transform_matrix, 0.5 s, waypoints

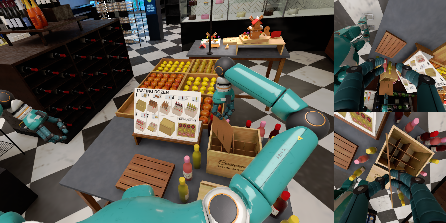R 421 -379 395, 0 -6 -100, 13 -99 6, 0, tips 0 -8 145, 12 6 146, -12 6 146. L 435 316 426, 1 -49 -87, 100 1 1, 26, tips 0 22 146, 12 -21 147, -12 -21 147. Base. Camera -132 -125 902, 79 -2 -61, -11 -99 -11
right matrix: 0.991 0.132 -0.004 0.421 0.131 -0.990 -0.057 -0.379 -0.011 0.056 -0.998 0.395; gripper: 0.000; thumb: 0.000 -0.008 0.145; index: 0.012 0.006 0.146; middle: -0.012 0.006 0.146
left matrix: -0.005 1.000 0.010 0.435 0.870 0.009 -0.494 0.316 -0.494 0.006 -0.870 0.426; gripper: 0.026; thumb: 0.000 0.022 0.146; index: 0.012 -0.021 0.147; middle: -0.012 -0.021 0.147
base: 0.000 0.000 0.000

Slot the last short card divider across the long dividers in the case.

right matrix: 0.980 -0.197 -0.025 0.416 -0.199 -0.977 -0.074 -0.519 -0.009 0.077 -0.997 0.390; thumb: 0.000 0.016 0.131; index: 0.012 -0.013 0.136; middle: -0.012 -0.011 0.136
left matrix: -0.004 1.000 0.010 0.435 0.870 0.009 -0.493 0.316 -0.493 0.007 -0.870 0.427
